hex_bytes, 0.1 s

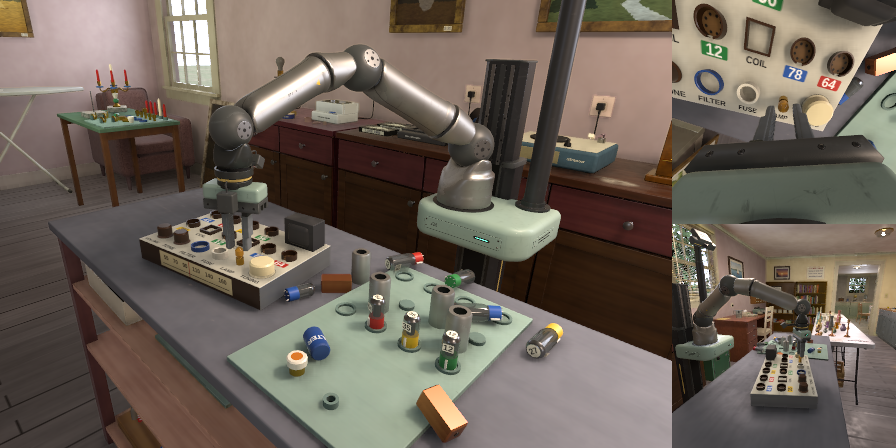R -183 360 782, 0 100 -1, 97 0 -24, 25. Base. Camera 460, 1 37 93, 100 -2 0

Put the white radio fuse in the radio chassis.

77685F7CD8177EF67F9CF800800800
